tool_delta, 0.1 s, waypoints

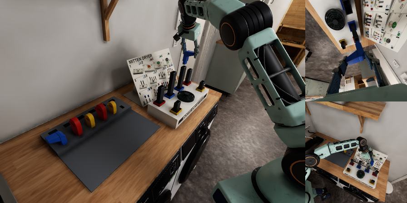R 242 270 893, 32 84 44, -78 -4 63, 61. Base. Camera 604, 5 58 81, 100 -9 0

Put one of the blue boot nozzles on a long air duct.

R503500505500500500491 B500501500
